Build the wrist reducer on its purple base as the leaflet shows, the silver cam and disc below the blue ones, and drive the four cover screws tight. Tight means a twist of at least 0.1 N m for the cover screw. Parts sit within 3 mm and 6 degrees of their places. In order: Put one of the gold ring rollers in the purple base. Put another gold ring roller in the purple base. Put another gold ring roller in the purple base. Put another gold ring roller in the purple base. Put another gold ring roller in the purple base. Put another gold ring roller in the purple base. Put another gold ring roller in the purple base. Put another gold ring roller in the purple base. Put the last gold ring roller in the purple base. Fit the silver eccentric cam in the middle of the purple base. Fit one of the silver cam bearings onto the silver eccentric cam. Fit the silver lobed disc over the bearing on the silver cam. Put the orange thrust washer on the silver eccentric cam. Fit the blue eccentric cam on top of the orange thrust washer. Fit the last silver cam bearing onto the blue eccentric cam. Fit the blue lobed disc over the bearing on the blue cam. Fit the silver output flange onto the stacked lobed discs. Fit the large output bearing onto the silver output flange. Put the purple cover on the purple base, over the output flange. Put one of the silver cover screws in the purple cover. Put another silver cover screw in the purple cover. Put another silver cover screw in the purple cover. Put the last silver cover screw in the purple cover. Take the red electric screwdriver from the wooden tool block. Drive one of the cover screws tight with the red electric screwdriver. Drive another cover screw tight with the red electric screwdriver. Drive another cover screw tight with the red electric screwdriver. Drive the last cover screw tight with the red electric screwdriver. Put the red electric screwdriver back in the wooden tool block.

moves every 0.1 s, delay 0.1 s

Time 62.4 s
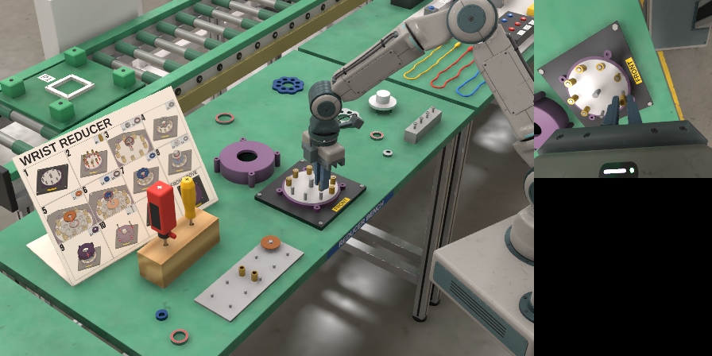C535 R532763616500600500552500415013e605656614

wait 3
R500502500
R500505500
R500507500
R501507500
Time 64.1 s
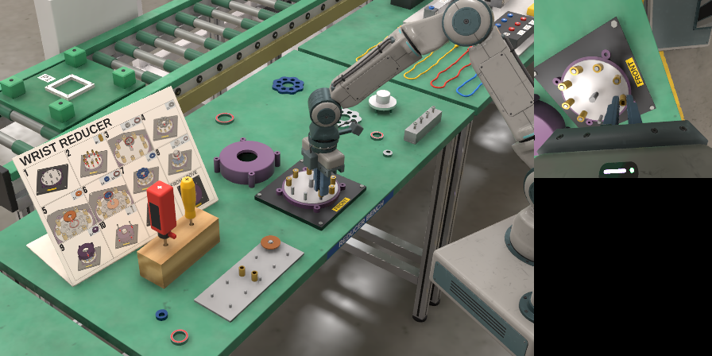C535 R532768616500600500552500415013e603658615

R501505500
R501503500
R500501500500500500510
R500500499500500500508
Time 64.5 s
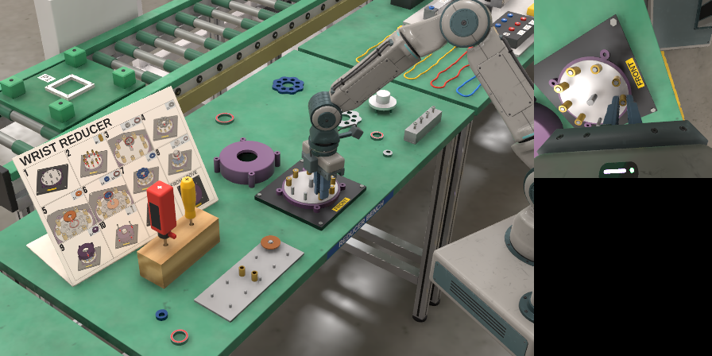C535 R532770616500600500552500415013e602659615

hold
hold
R500499501
R500492500
R497485496500501500503
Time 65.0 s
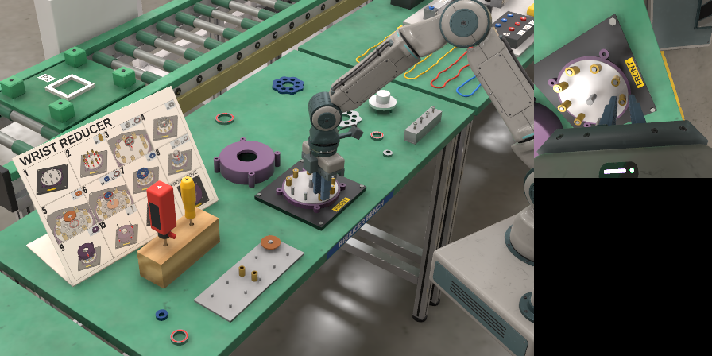C535 R532770616500600500552500415021e602659615

R487484482500505500500
R475489466500509500500
R466494456500511500500e475507482
R465497453500511500500
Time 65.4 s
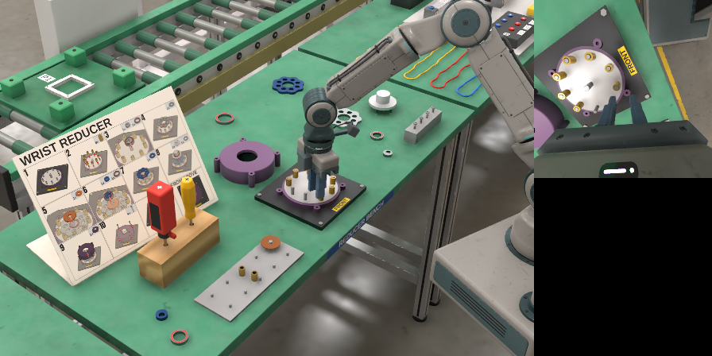C535 R527765609500600500547500412024e600657611

R465499454500511500500
R464500453500512500500
R464502452500512500500
R465503452500512500500
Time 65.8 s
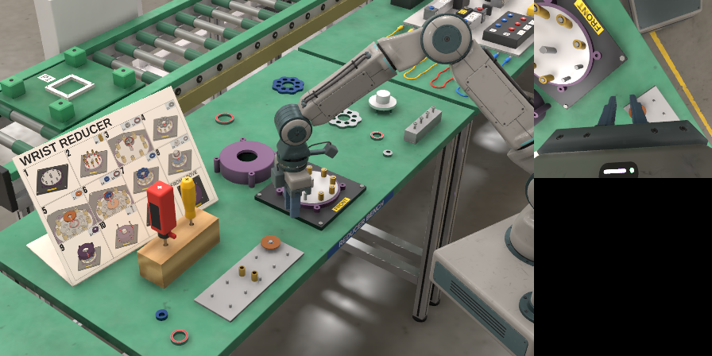C535 R512764589500600500531500405024e588662601

R465503453500512500500
R465504453500511500500
R465506455500511501500
R468507458500510501500
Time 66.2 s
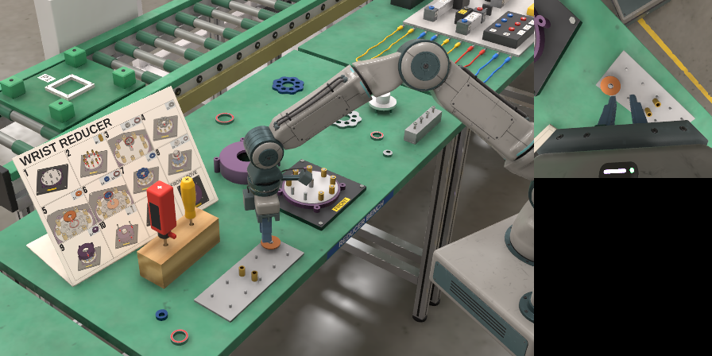C535 R497765569501600500515500401024e575671589

R476507469500508501500
R485507480500505500500
R494504492
R498502497
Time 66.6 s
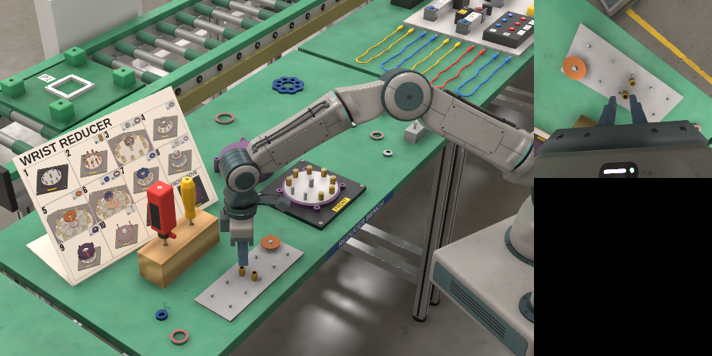C535 R487768555501600500503500400024e567680578

R500500500500500501500
hold
hold
hold
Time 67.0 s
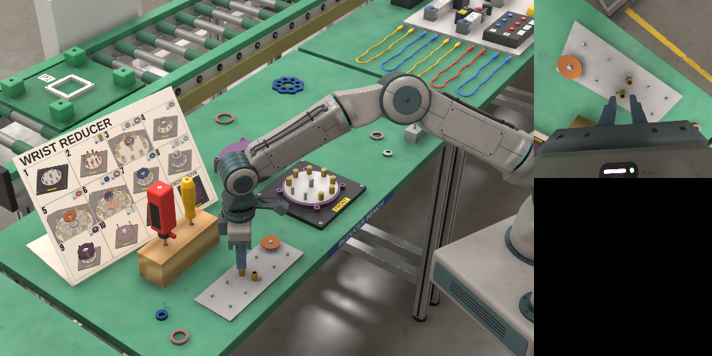C535 R487769555500600500503500400024e566681577

hold
R500502501
R500506501
R501511501
R501514500
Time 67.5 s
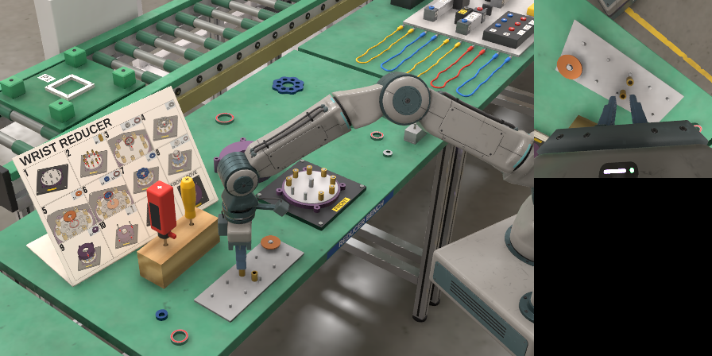C535 R487770555500600500503500400024e566681578

R500512500
R500509500
hold
R501502500
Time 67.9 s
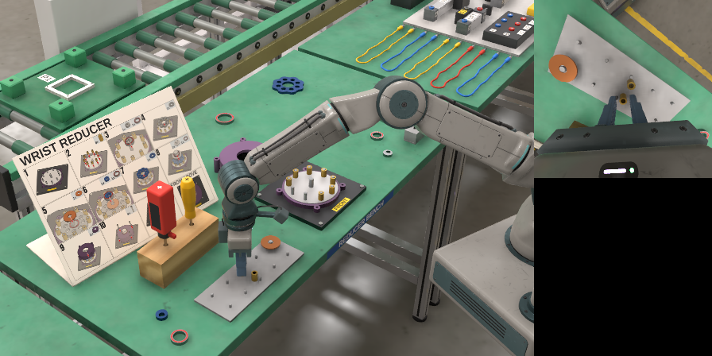C535 R487775555500600500503500400024e565683578

hold
R500500500500500500476
hold
hold
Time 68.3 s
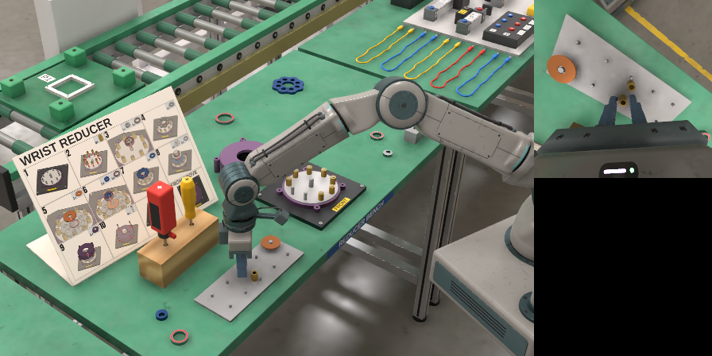C535 R487775555500600500503500400014e565684578

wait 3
R500491501
R502483503
R508478517
R515480533e516479524
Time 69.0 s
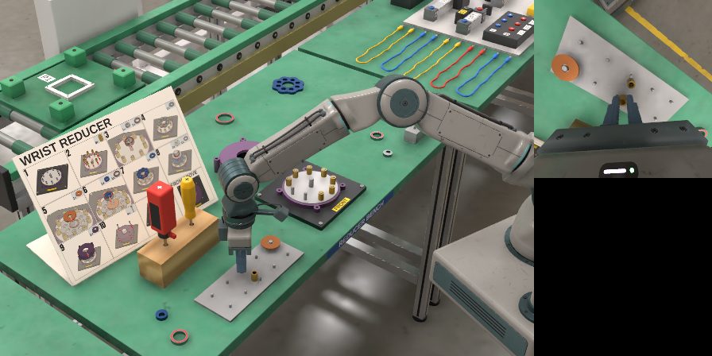C535 R487772555500600500503500400013e566682578

R519483546
R522488551
R523491552
R523491553
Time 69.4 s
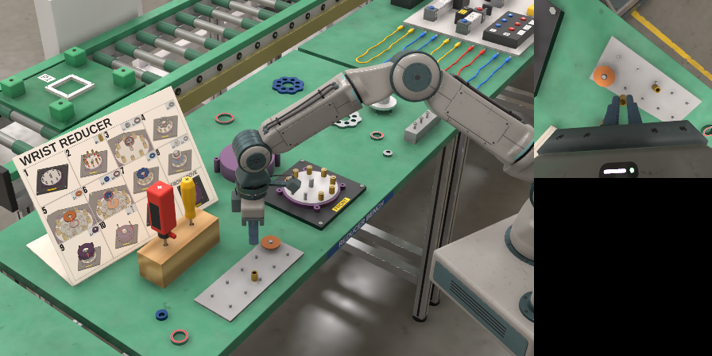C535 R494765572500600500503500400013e574673589

R524492553
R524494553
R523495553
R523496553
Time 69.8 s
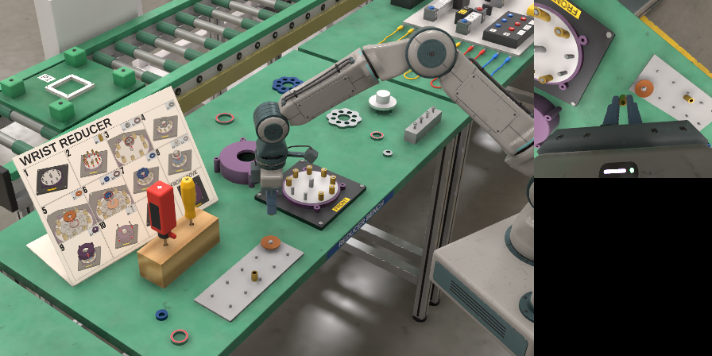C535 R504762594500600500503500400013e583666600

R522497552
R521500547
R515504535
R509507520
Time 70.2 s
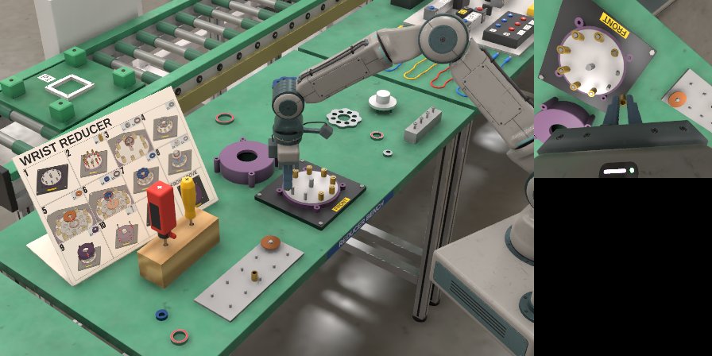C535 R513761615500600500503500400013e591664609

R504505508
R502502503
hold
R500500500
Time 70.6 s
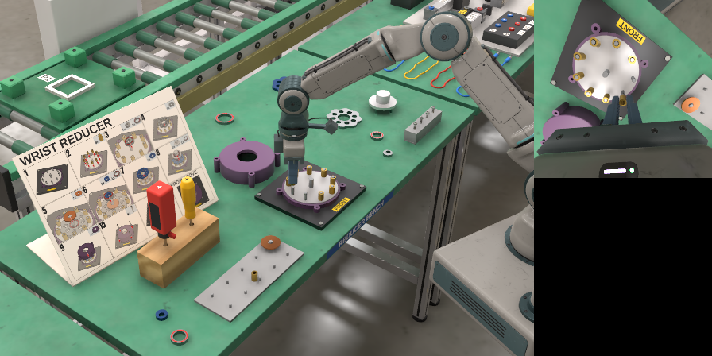C535 R515763621500600500503500400013e592664611

hold
hold
hold
R500503500
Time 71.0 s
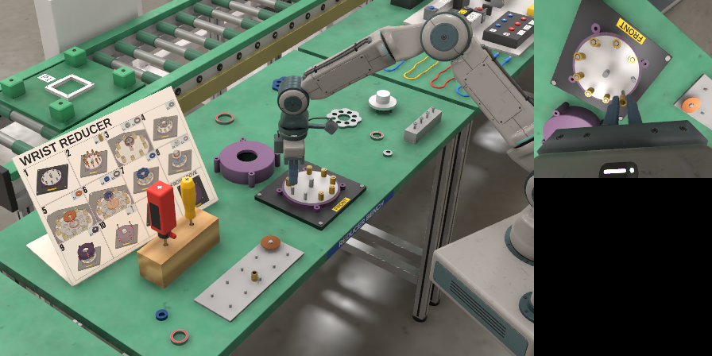C535 R515763621500600500503500400013e592664611

R500506499
R500507499
R500506500
R500504500
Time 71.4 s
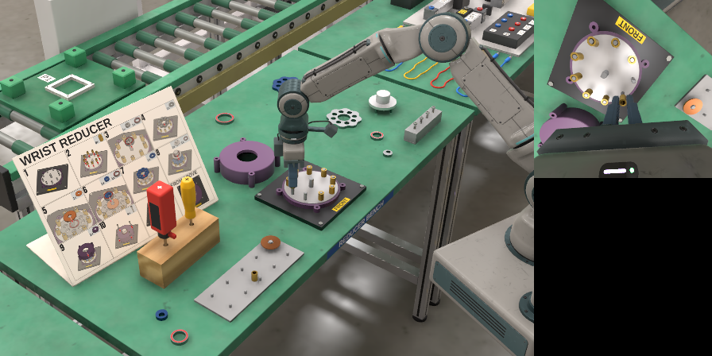C535 R515765621500600500503500400013e592665612

hold
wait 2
R500502500
R500504500e500504505
R500507500e499505505
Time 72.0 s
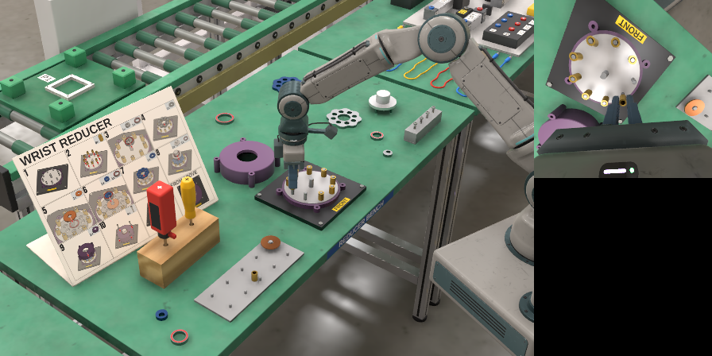C535 R515766621500600500503500400013e591665612

R500508500
R500507499
R500505499
R500503499
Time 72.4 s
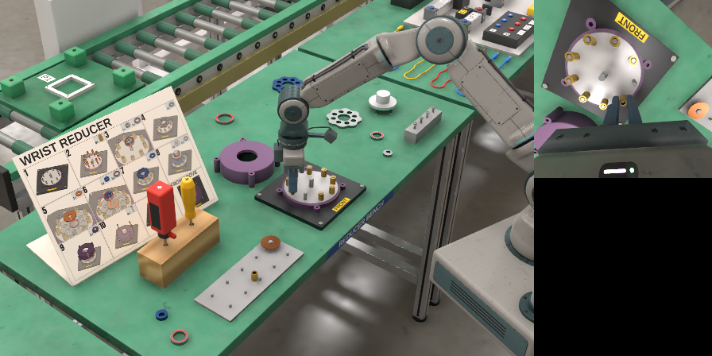C535 R515769621500600500503500400013e591667613

R499502499500500500510
R499500500500500500508
hold
hold
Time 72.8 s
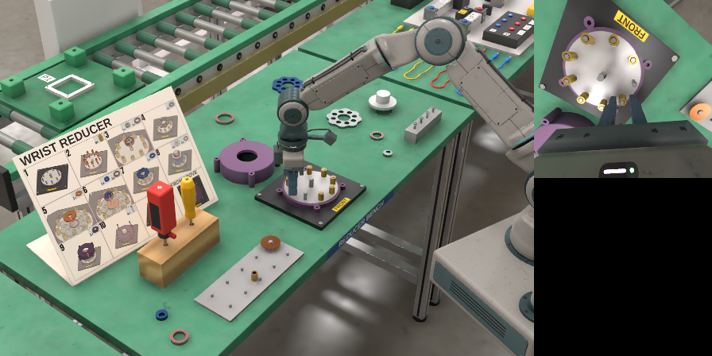C535 R515770620500600500503500400022e590668613

R501498500
R500492499
R499486496500500500503
R494485481
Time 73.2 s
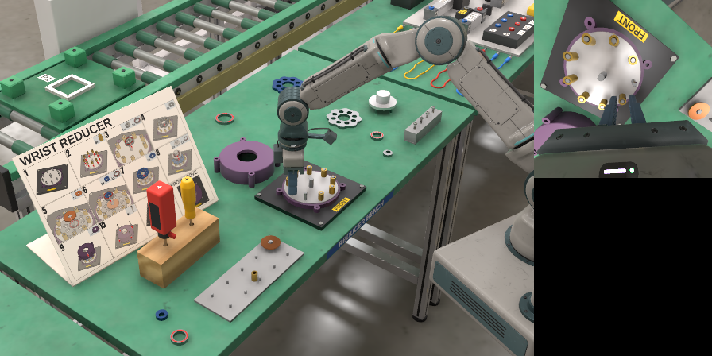C535 R515769620500600500503500400021e591667613

R489489462
R484493449
R483497446
R483499446
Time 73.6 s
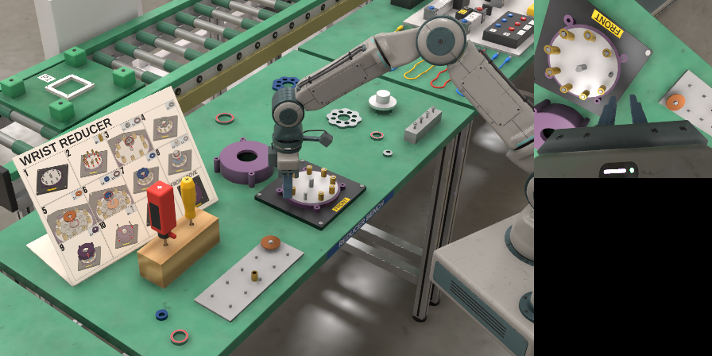C535 R511764607500600500503500400024e588665606

R484501445
R484501445
R483502445
R483503446
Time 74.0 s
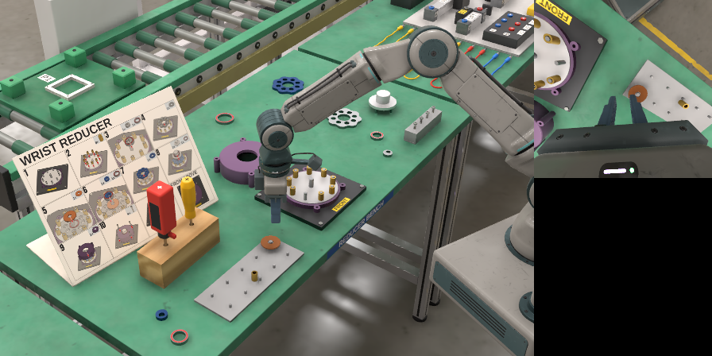C535 R504764584500600500503500400024e581666595

R483505446
R484506448
R486507452
R489507464
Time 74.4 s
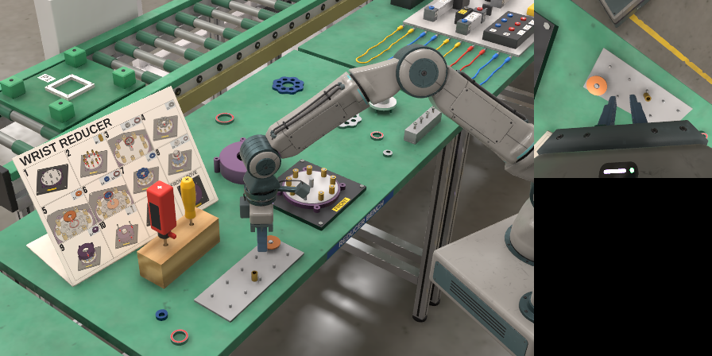C535 R497766562501600500503500400024e574671584

R494507478
R497504491
R499502497
hold
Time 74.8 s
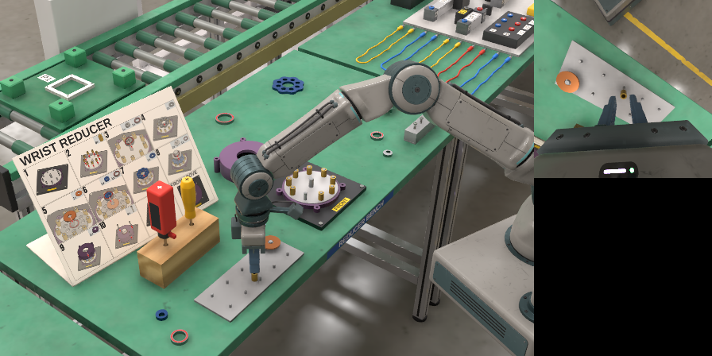C535 R494769551500600500503500400024e570675577

hold
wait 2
R501503500
R501506500
R500511500
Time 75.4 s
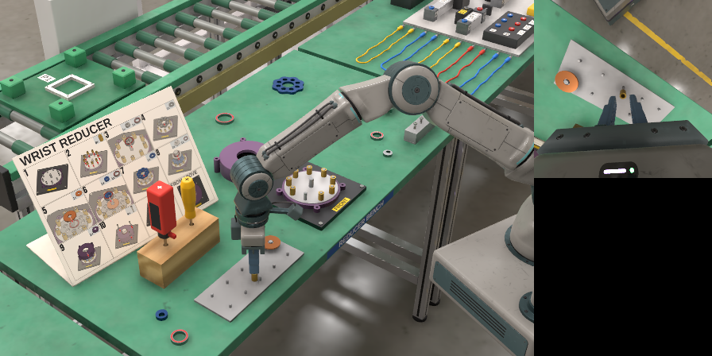C535 R494769551500600500503500400024e570675577

R500513500
R500512500
R500509500
R500505500
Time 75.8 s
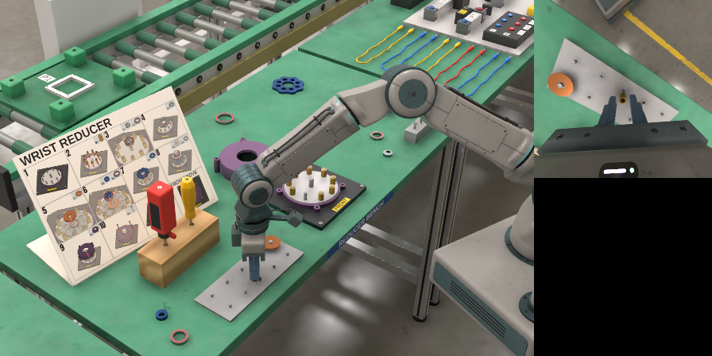C535 R494774551500600500503500400024e568677577

hold
hold
R501499501500500500476
hold
R500500500
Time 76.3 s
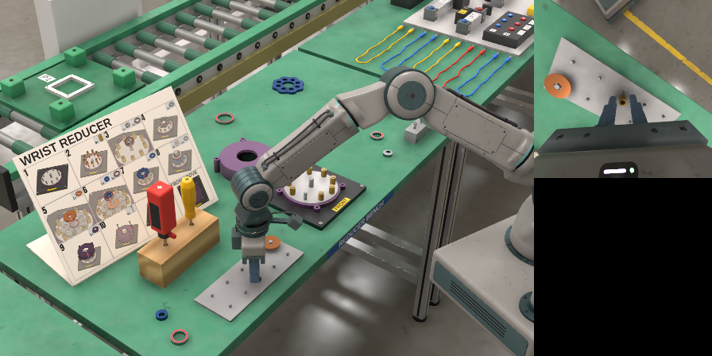C535 R494775551500600500503500400024e568678577

Re500502504
R500500500
hold
hold
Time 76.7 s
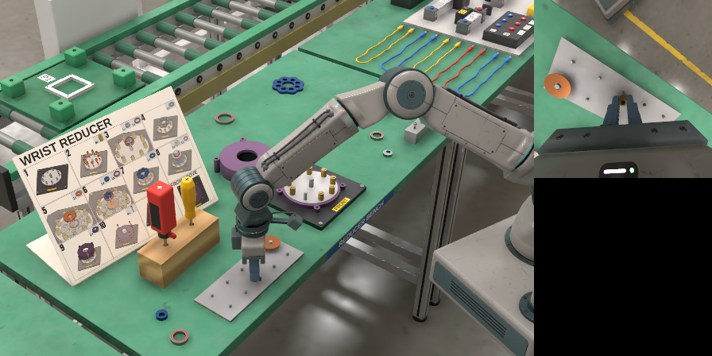C535 R494775551500600500503500400013e568678578

hold
R500492500
R501484503
R507479516
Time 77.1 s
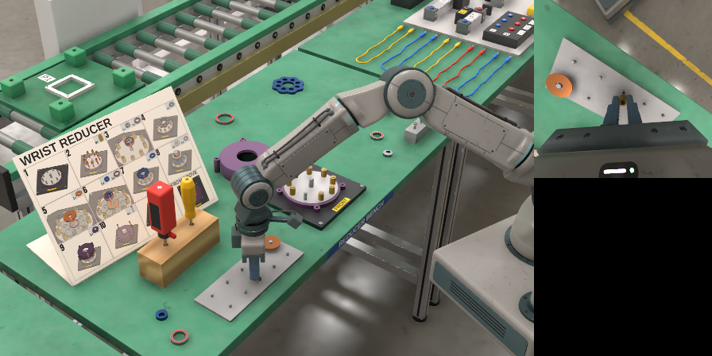C535 R494773551500600500503500400013e568678578

R515480531
R520482544
R523486549
R524490551
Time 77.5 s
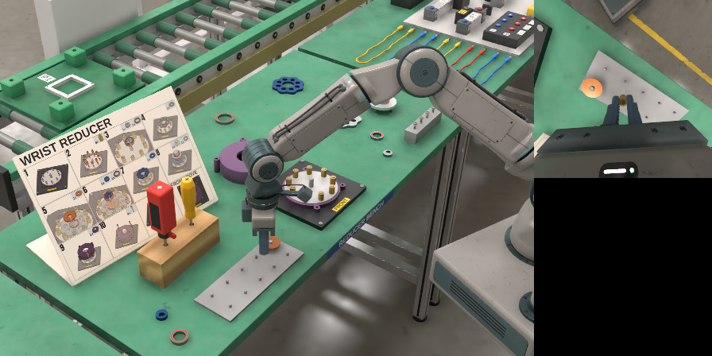C535 R500766565500600500503500400013e575670585

R524492552
R524493552500500500500
R524493552
R524494552
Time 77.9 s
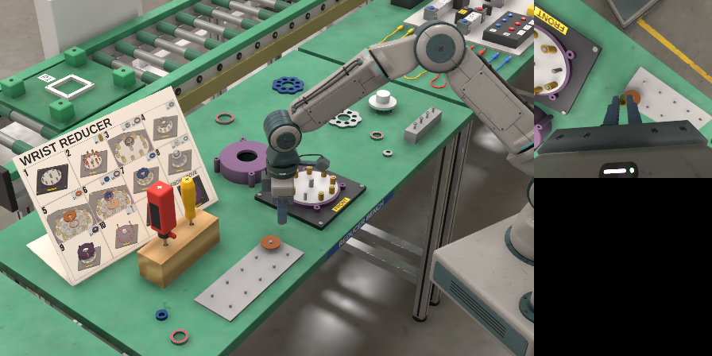C535 R509762586500600500503500400013e585662596

R523496552
R523499550
R521500546
R516503533
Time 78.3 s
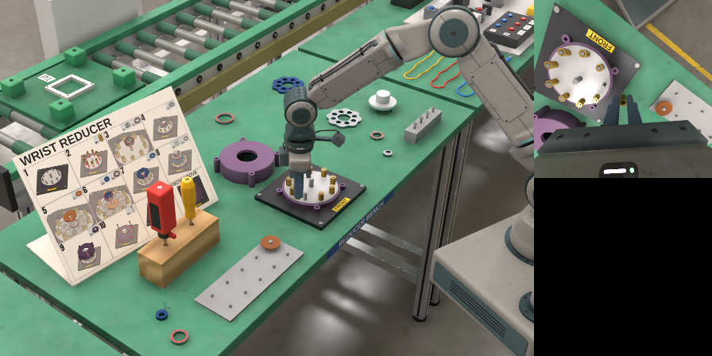C535 R519761608500600500503500400013e594658605

R509506520
R504506508
hold
hold
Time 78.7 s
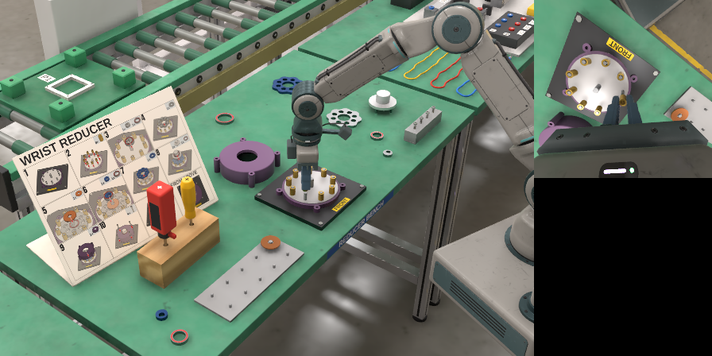C535 R522763615500600500503500400013e597658609

hold
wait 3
R500503500
R500506500
R501507500e499505506
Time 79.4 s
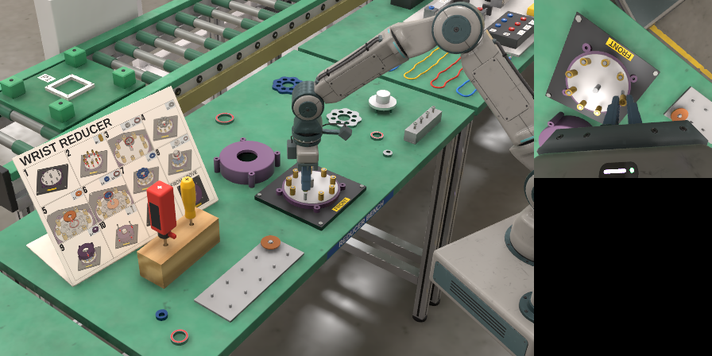C535 R522763615500600500503500400013e597658609

R501506500e499504505
R501504501
hold
hold
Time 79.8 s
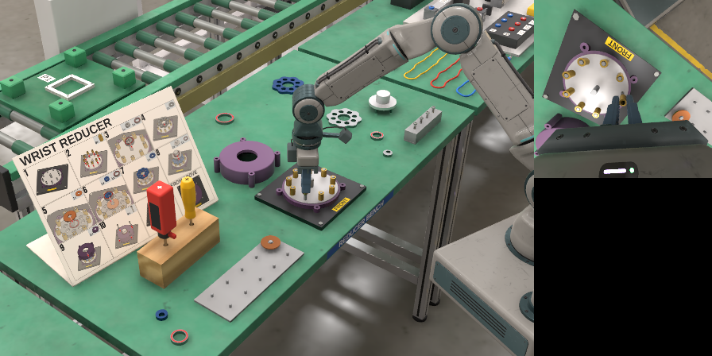C535 R522765615500600500503500400013e597659610

R500502502
R500501502
R499501501
hold
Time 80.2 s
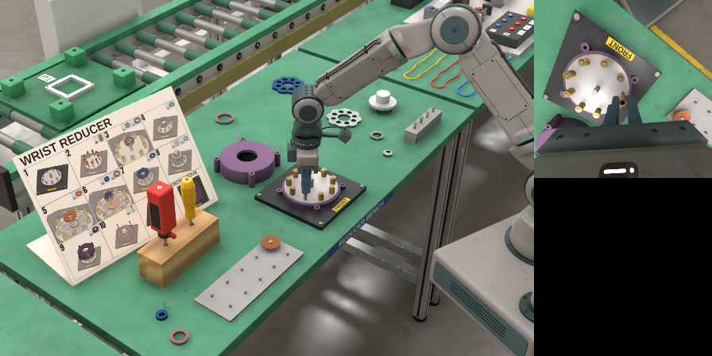C535 R522765615500600500503500400013e596660610

R499500499
R500500499
hold
R501500499
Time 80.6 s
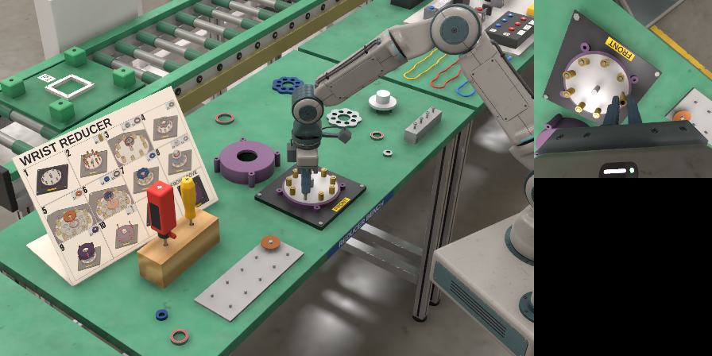C535 R522765615500600500503500400013e596660610

R502500500
hold
R501500501
R500500502
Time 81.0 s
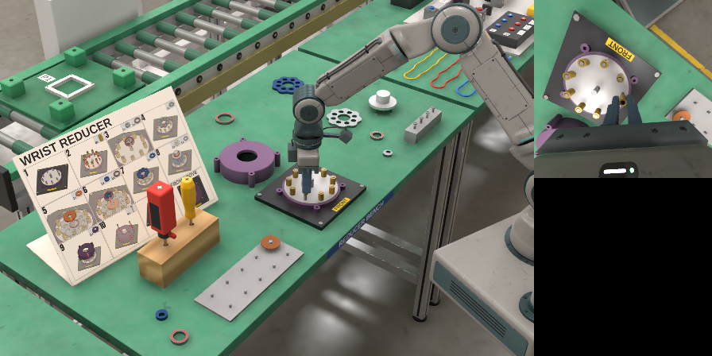C535 R523765615500600500503500400013e597659610

R499500501
hold
R500502499
R500503500
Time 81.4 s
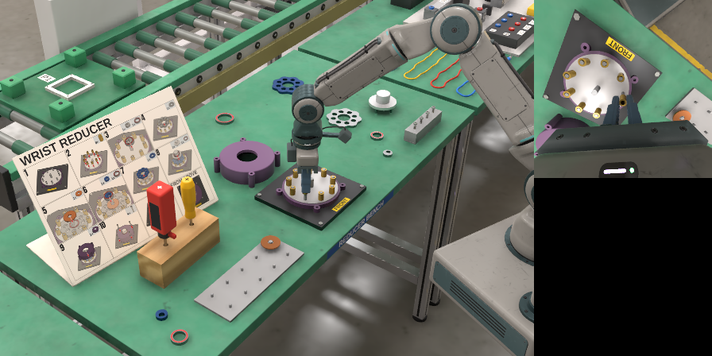C535 R522765615500600500503500400013e597660610

R500503500
hold
hold
R500501500
R500504500
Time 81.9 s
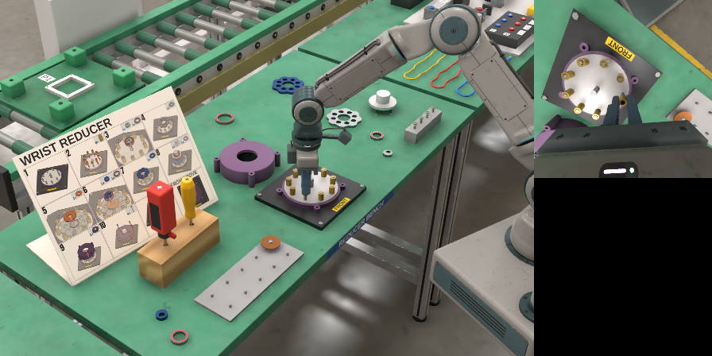C535 R522766615500600500503500400013e596660610

R500507499
R500508499
R500507499
R500505499
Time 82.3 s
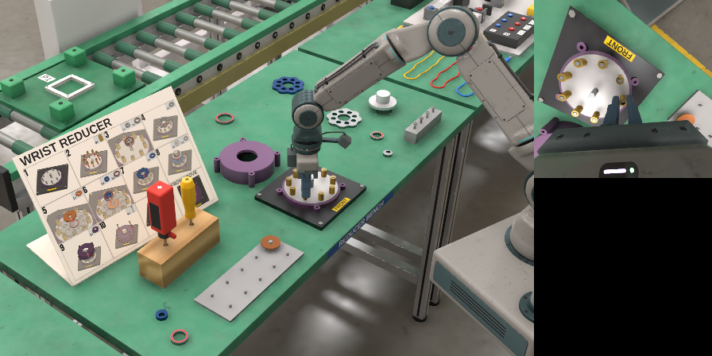C535 R522769615500600500502500400013e595661611

hold
R500501500499500500510
R500500500499500500508
R500499500500500500500
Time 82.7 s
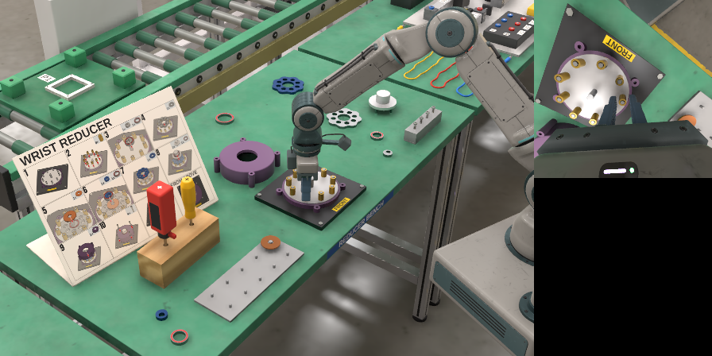C535 R522770615500600500503500400023e595662611

R500492500
R502485502500500500521
R513482514
R526484526
